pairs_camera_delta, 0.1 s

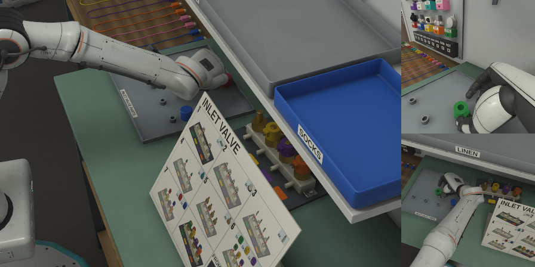R -35 -144 1762, -29 31 90, 67 -60 43, 29, tips 21 32 176, 22 102 178, 9 62 105, -14 57 93, -30 55 85. Base. Camera 1130, -3 -74 -68

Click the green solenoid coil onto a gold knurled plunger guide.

position x=-6 y=+5 z=+10 rotation rx=+0.0 ry=+0.1 rz=+0.0 grip=-4 thumb thumb_x=+0 thumb_y=+3 thumb_z=+0 index index_x=+0 index_y=-3 index_z=+0 middle middle_x=+0 middle_y=+0 middle_z=+0 ring ring_x=+0 ring_y=+0 ring_z=+0 little little_x=+0 little_y=+0 little_z=-1 | base forward=+0 left=+0 turn_left=+0.0
